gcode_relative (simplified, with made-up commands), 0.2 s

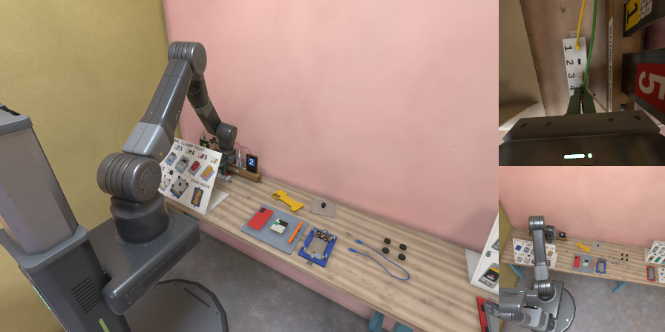R 580 102 38, 0 13 -99, 100 1 0, 5. Base. Camera -231 -555 711, 72 45 -52, 54 -84 2

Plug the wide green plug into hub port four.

G91 G1 X0.0 Y0.1 Z0.0 A-0.3 B-0.1 C0.1 S19.7
